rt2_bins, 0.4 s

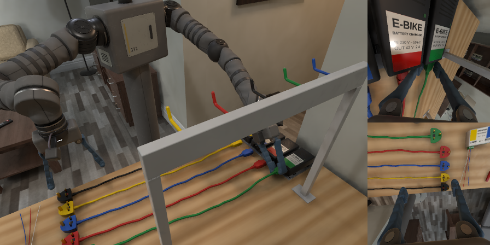R 466 -530 178, 0 0 -100, -21 -98 0, 124. L 836 3 28, 64 -25 -73, 70 -21 69, 27. Camera 995 -589 659, -59 54 -60, 70 71 -5

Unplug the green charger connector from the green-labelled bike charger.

0 128 128 128 128 128 128 0 126 120 128 126 128 126 255
